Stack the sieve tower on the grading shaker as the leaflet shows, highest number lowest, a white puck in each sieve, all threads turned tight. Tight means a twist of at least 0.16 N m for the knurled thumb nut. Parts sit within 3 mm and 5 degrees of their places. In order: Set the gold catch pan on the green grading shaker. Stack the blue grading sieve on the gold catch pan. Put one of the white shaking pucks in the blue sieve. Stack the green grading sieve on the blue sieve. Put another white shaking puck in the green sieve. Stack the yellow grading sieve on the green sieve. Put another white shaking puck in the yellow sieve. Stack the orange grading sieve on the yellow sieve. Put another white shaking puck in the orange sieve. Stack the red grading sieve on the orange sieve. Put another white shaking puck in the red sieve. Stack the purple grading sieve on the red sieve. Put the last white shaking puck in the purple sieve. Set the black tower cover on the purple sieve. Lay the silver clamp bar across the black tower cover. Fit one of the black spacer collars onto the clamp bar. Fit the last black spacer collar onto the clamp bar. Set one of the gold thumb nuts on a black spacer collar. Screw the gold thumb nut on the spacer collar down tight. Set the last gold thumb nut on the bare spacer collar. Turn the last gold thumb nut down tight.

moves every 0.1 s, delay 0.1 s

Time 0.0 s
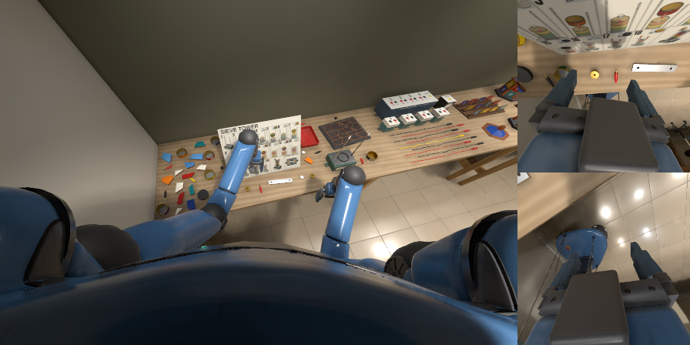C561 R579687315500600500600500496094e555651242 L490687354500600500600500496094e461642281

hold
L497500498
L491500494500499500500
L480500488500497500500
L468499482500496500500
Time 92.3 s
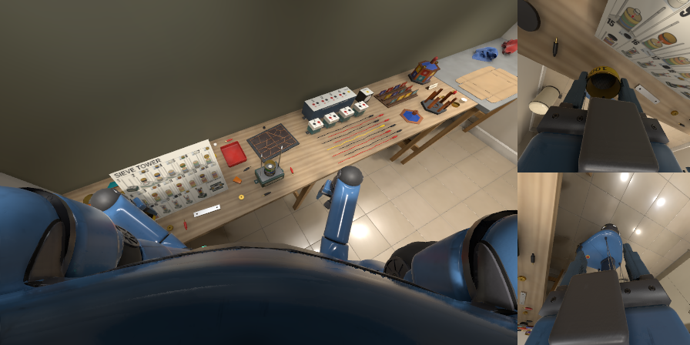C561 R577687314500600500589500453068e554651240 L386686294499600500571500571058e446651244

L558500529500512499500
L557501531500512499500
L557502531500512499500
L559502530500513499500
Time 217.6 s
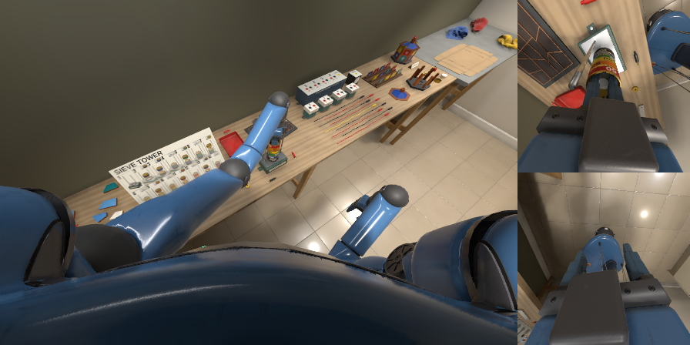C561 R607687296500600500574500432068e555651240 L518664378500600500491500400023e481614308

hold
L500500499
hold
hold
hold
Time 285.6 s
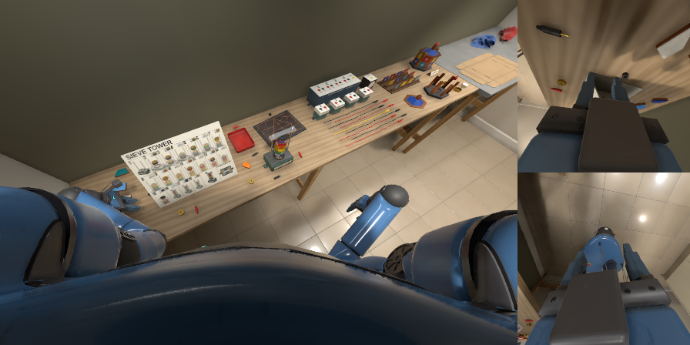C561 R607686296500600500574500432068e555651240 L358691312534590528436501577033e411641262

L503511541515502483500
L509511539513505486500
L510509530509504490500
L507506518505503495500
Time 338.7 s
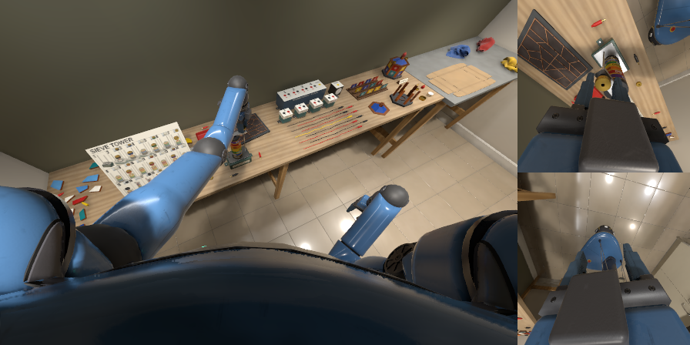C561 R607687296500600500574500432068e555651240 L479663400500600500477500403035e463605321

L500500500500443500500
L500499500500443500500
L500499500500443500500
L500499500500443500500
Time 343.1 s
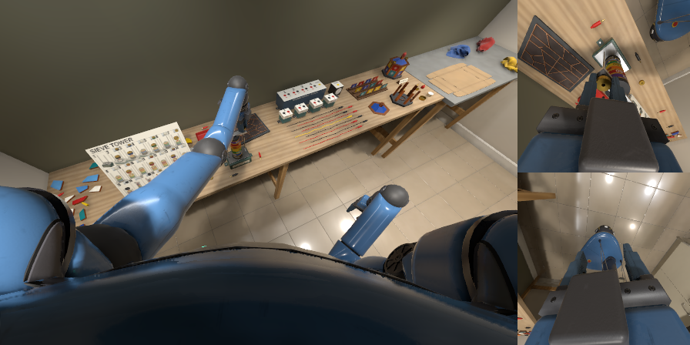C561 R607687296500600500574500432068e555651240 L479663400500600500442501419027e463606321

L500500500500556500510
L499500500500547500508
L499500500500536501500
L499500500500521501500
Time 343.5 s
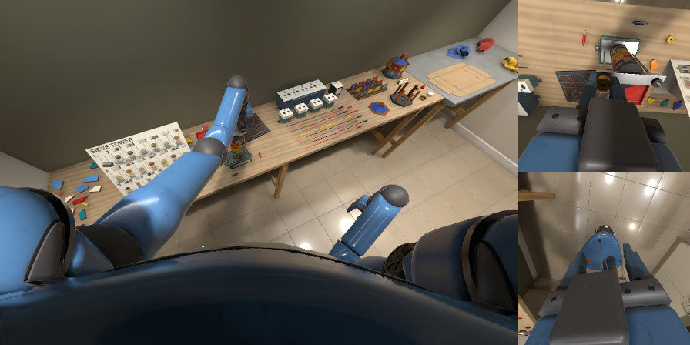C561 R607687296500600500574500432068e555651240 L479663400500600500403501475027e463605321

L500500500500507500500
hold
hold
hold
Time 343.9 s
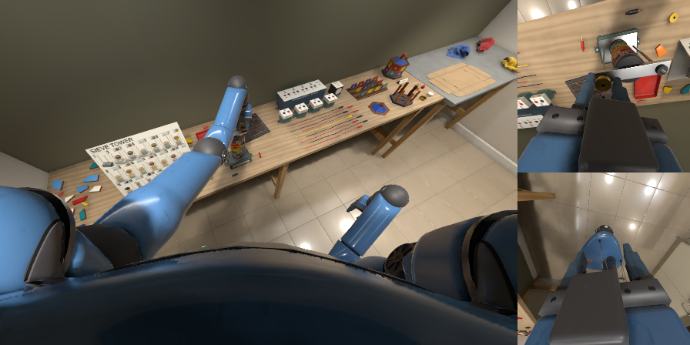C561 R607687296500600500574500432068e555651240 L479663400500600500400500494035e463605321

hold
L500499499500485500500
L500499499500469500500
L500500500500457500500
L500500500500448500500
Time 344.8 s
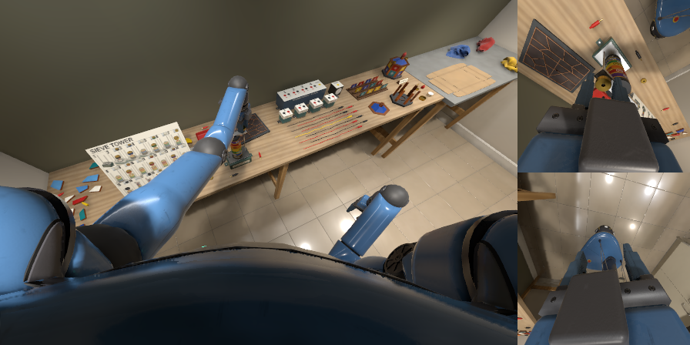C561 R607687296500600500574500432068e555651240 L479663400500600500476500403035e463605321

L499500500500443500500
L500500499500443500500
L500500499500443499500
L500500500500442499500
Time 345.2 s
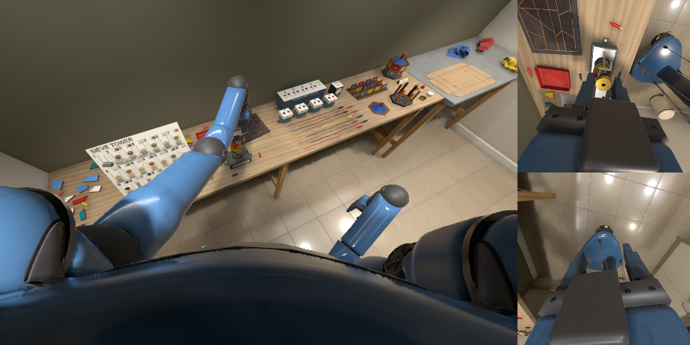C561 R607687296500600500574500432068e555651240 L479663400500600500559500419035e463605321

L500499500500442500500
L500499500500443500500
L500500499500444500500
L500500500500443500500
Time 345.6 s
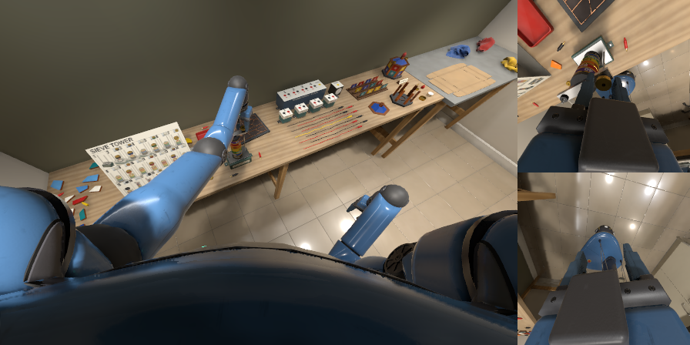C561 R607687296500600500574500432068e555651240 L479663400500600500600500493035e463605321

L500500500500443500500
L500499500500443500500
L500499499500443500500
L500500500500443500500
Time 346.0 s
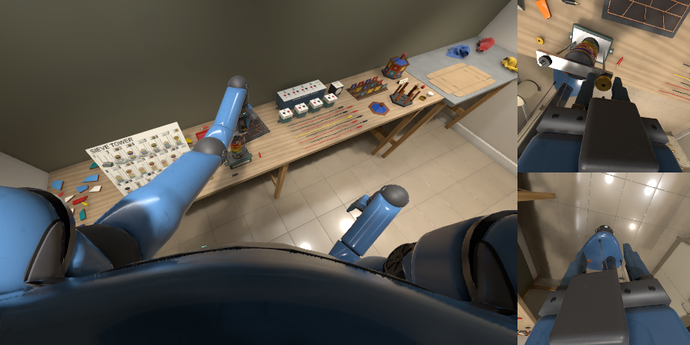C561 R607687296500600500574500432068e555651240 L479663400500600500577500564035e463605321

L500500500500443500500
L500499500500443499500
L500500499501443500500
L499500499500443500500
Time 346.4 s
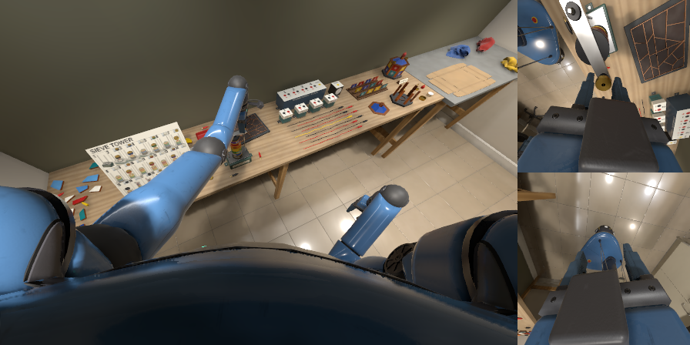C561 R607687296500600500574500432068e555651240 L479663400500600500490500599035e463605321

L500500500500443500500
L500499501500445500486
L500500500500453500500
L500500499500466500500
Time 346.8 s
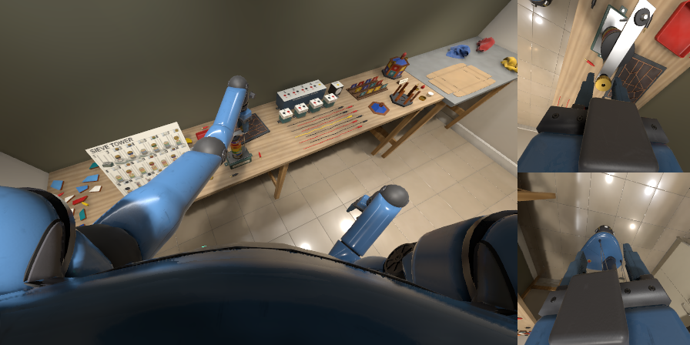C561 R607687296500600500574500432068e555651240 L479663400500600500421500562035e463605321

L500500499500494500500
L500499500500522500500
L500499500500542500500
L500499500500553500500
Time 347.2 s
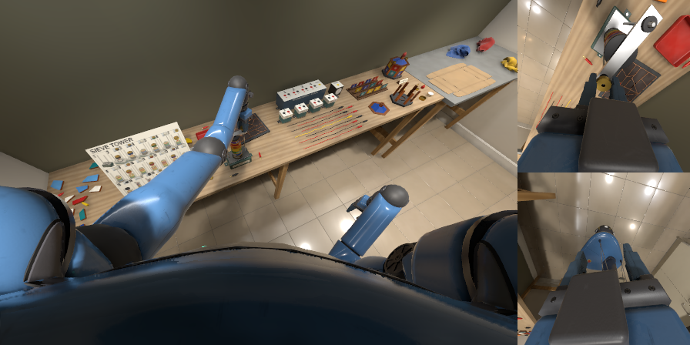C561 R607687296500600500574500432068e555651240 L479663400500600500437500578027e463605321

L500499500500556500500
L500499500500557500500
L500499500500557500500
L500499499500557500500
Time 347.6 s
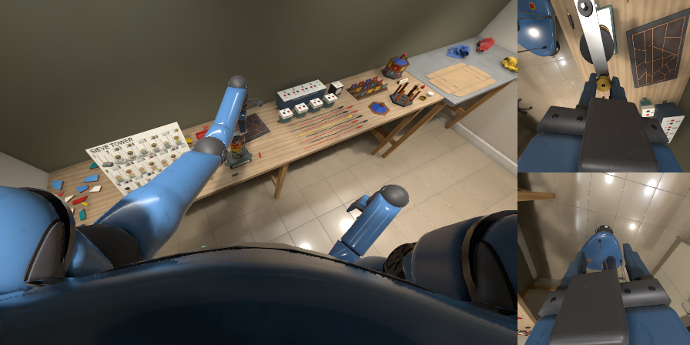C561 R607687296500600500574500432068e555651240 L479663400500600500518500598027e463605321

L500499499500557500500
L500499499500557500500
L500499499500558500500
L500499499500558500500
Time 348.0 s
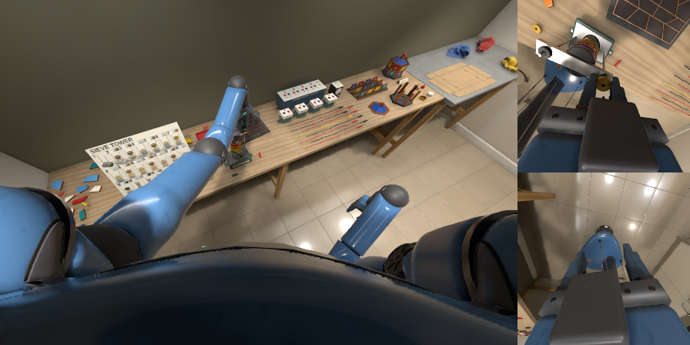C561 R607687296500600500574500432068e555651240 L479663400500600500587500550027e463605321

L500500499500557500500
L500500499500557500500
L500499499500557500500
L500499499500557500500
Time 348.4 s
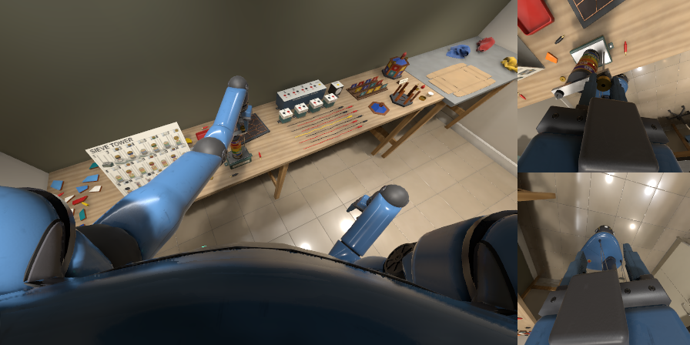C561 R607687296500600500574500432068e555651240 L479663400500600500594500466027e463605321

L499499499500557500500
L499499499500557500500
L499500499500557500500
L499500499500557500500
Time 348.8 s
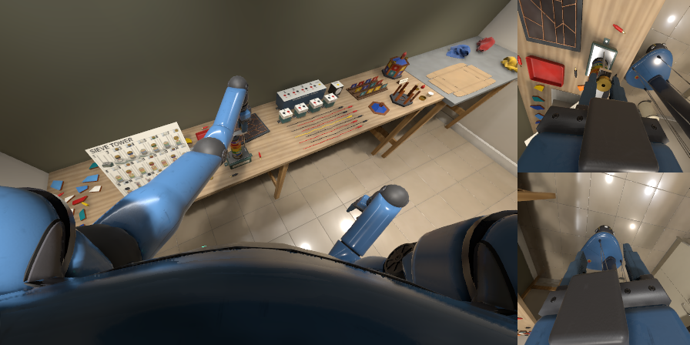C561 R607687296500600500574500432068e555651240 L479663400500600500535500406027e462605321

L499499499500557500500
L499499499500557500500
L499499499500557500500
L499499500500557500500
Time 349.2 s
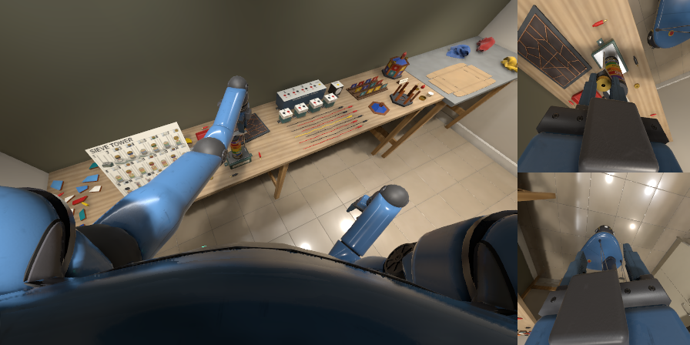C561 R607687296500600500574500432068e555650240 L479663399500600500451500413027e462605321

L499499500500557500500
L499500500501556500510
L499499500501548500508
L499499500500537501500
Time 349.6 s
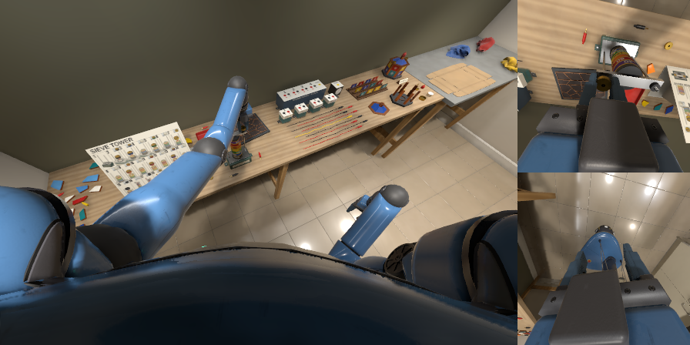C561 R607687296500600500574500432068e555651240 L479663400500600500403500476033e462605321

L500500500500521500500
hold
L500500499
hold
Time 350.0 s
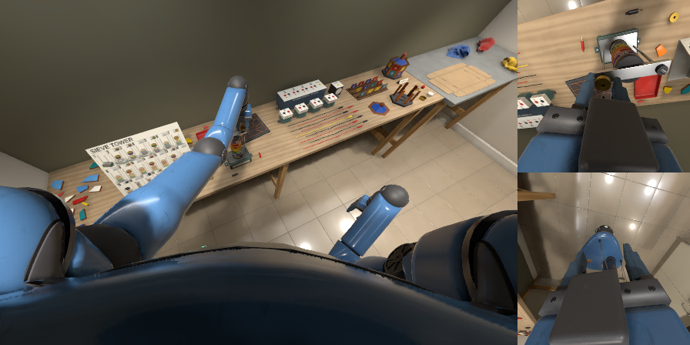C561 R607687296500600500574500432068e555651240 L479663400500600500400500494035e463605321

hold
hold
L500499500500485500500
L500499500500469500500
L500500500500457500500
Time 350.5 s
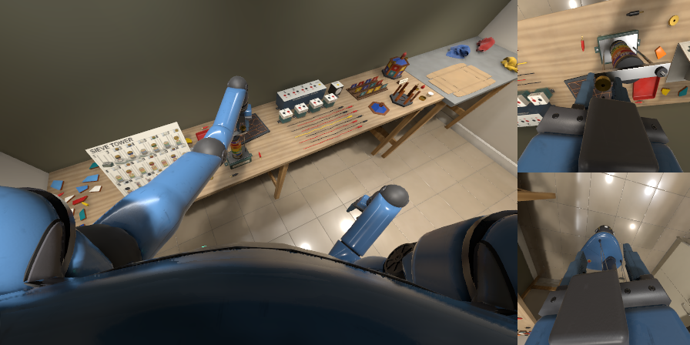C561 R607687296500600500574500432068e555651240 L479663400500600500402500478035e463605321

L500500500500448500500
L500500500500444500500
L500499500500443500500
L500499499500443500500
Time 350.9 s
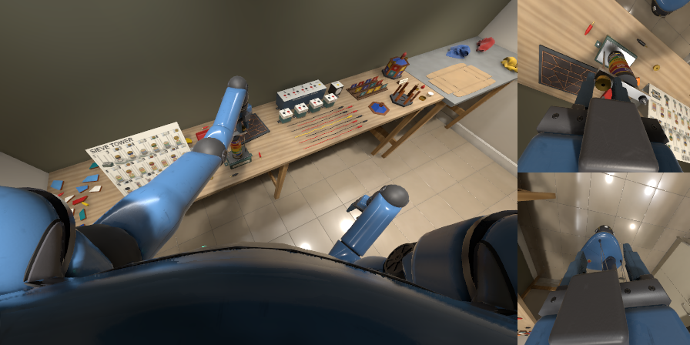C561 R607687296500600500574500432068e555651240 L479663400500600500447500415035e463605321

L500500499500443500500
L500500500500443500500
L500499500500443500500
L500499500500443499500
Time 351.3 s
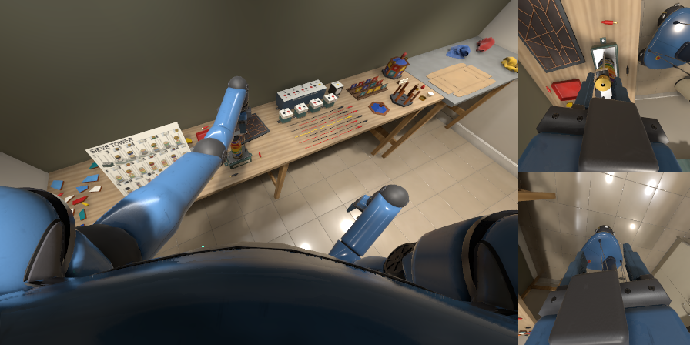C561 R607687296500600500574500432068e555651240 L479663400500600501530501405035e463605321

L500500500500443499500
L500500500500443500500
L500500499500443500500
L500500499500443500500
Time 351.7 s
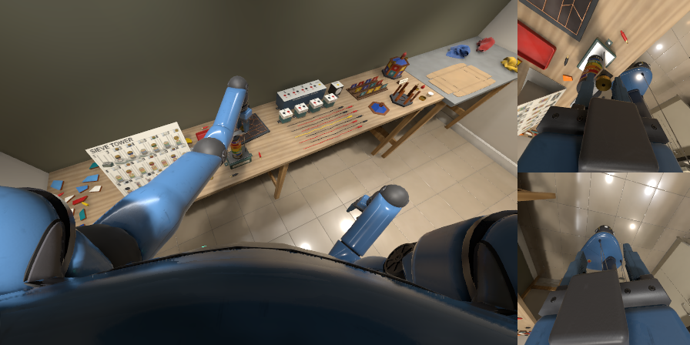C561 R607687296500600500574500432068e555651240 L479663400500600501592500461035e463606321

L500500500500443500500
L500499500500443499500
L499499500500443499500
L499500500500443500500
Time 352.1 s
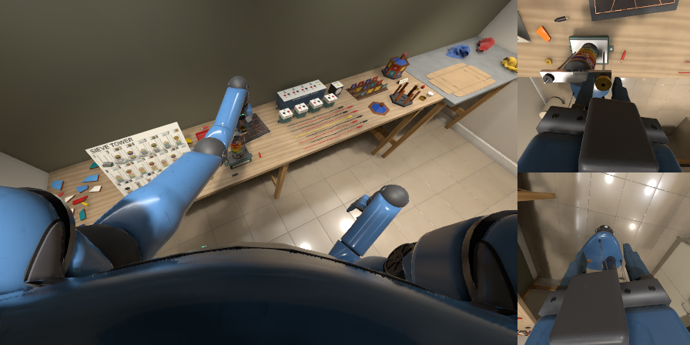C561 R607687296500600500574500432068e555651240 L479663400500600500589500546035e463606321

L500500500500443500500
L501500499500443500500
L500499500500443500500
L500499500500442500500
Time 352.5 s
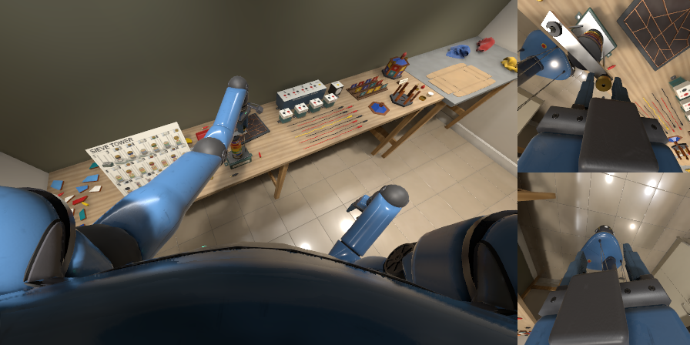C561 R607687296500600500574500432068e555651240 L479663400500600500523500597035e463605321

L500500500500443500500
L500500499500443500500
L500500500500444500486
L500500500501453500500
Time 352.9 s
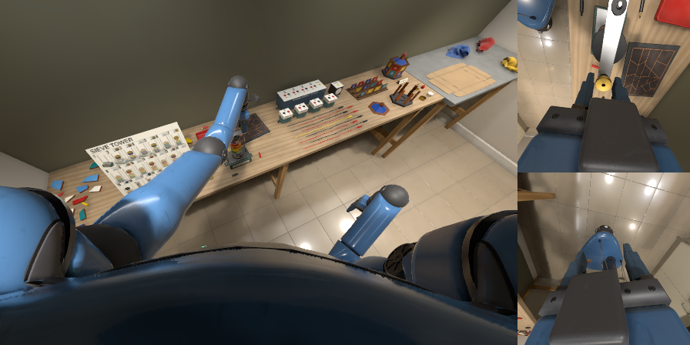C561 R607687296500600500574500432068e555651240 L479663400500600500449500586035e463605321

L500499500501466500500
L500500499500494500500
L500500499500522500500
L500500499500542500500
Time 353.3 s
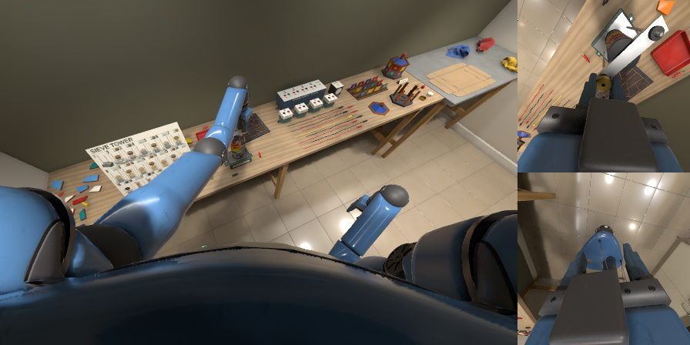C561 R607687296500600500574500432068e555651240 L479663400500600500416500555027e463605321

L500500499500553500500
L500500499500556500500
L500500499500557500500
L500500499500557500500
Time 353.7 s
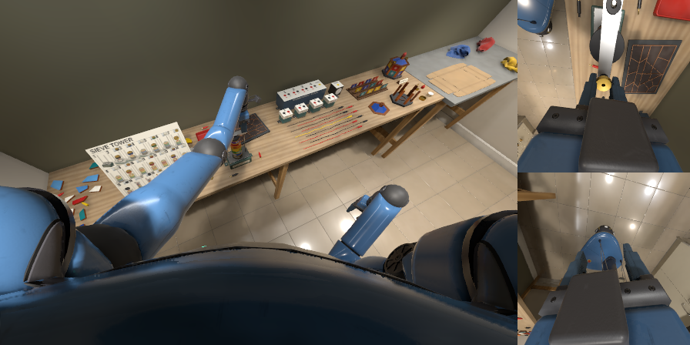C561 R607687296500600500574500432068e555651240 L479663400500600501485499599027e463606321

L500500499500557501500
L500500499500558501500
L500500499500558500500
L500500499500557500500
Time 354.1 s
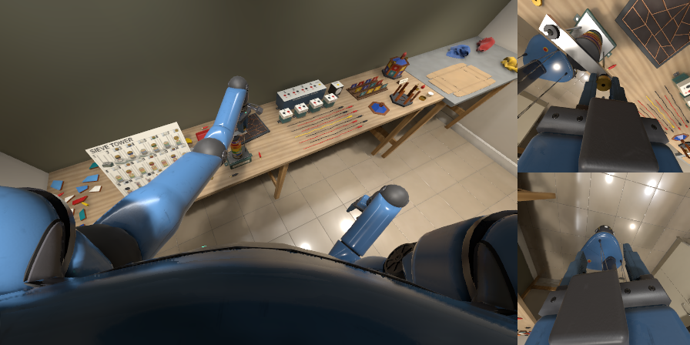C561 R607687296500600500574500432068e555651240 L479663400500600501566500575027e463606321

L500500499500557500500
L500500499500557500500
L500500499500557501500
L500500499500557501500
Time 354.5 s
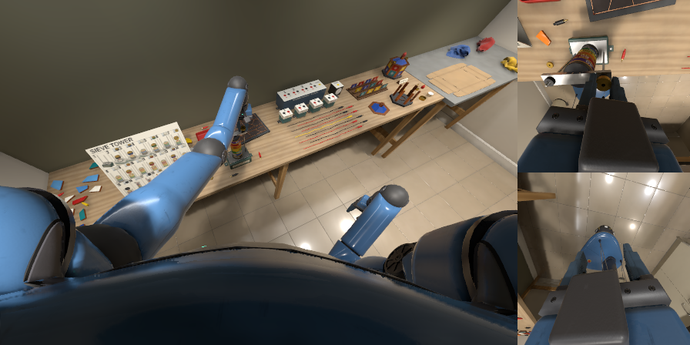C561 R607687296500600500574500432068e555651240 L479663400500600501600500498027e463606321

L500500499500557500500
L500500499500557500500
L499500499500557501500
L499500499500558501500
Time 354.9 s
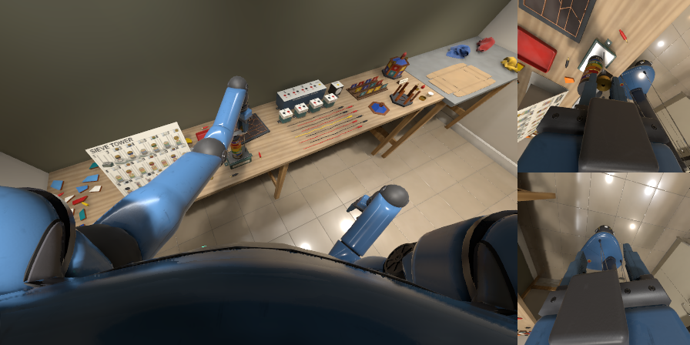C561 R607687296500600500574500432068e555651240 L479663400500600500563500423027e463606321

L500500499500558501500
L500500499500557500500
L500500499500557500500
L500500499500557500500
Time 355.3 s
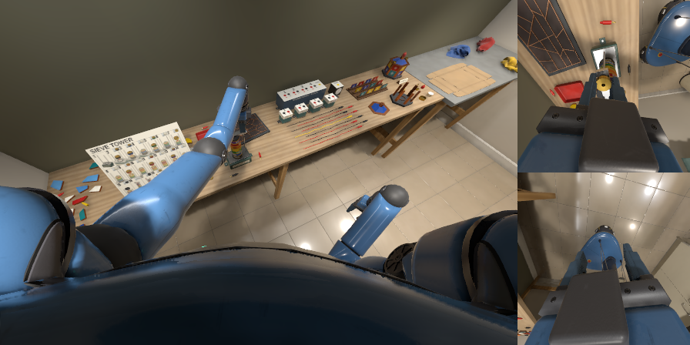C561 R607687296500600500574500432068e555651240 L479664400500600500492500400027e463605321

L500500499500557500500
L500500499500557500500
L499500499500556500510
L499500499500548500508
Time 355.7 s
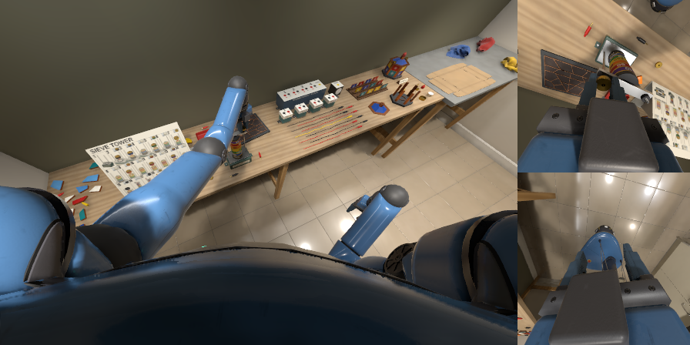C561 R607687296500600500574500432068e555651240 L479664400500600500419500442027e463605321

L500500499500536500500
L500500499500520500500
hold
L499499500501501500500
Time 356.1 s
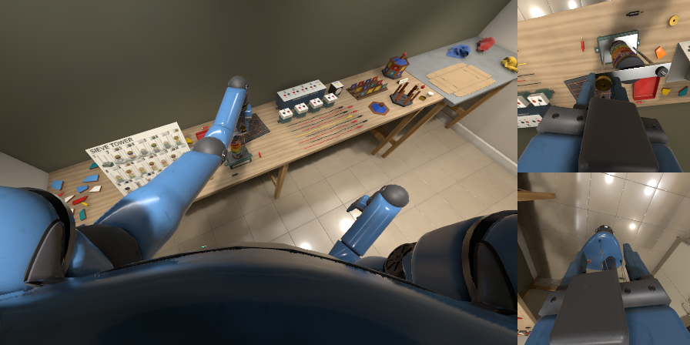C561 R607687296500600500574500432068e555651240 L479664399500600500400500494035e463605321

hold
hold
hold
hold
hold
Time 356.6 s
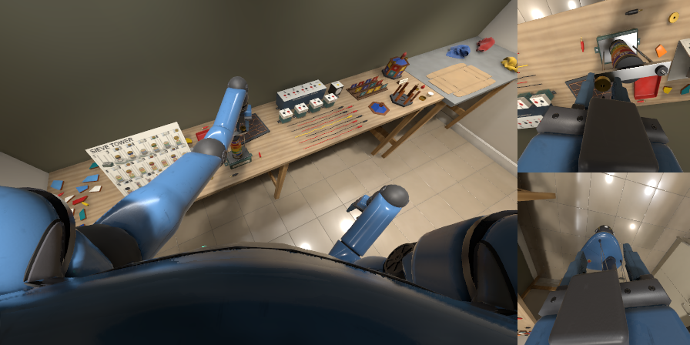C561 R607687296500600500574500432068e555651240 L479664399500600500400500494035e463606321

L500499501
hold
hold
hold
L500500499500486500500
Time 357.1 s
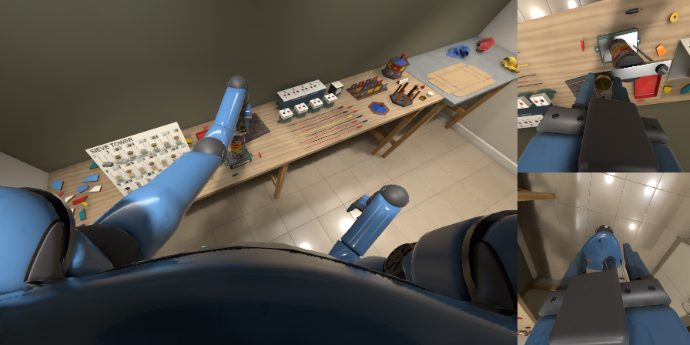C561 R607687296500600500574500432068e555651240 L479663400500600501400500494035e463605321

L500500499500470500500
L500499500500457500500
L500499500500449500500
L500500500500445500500
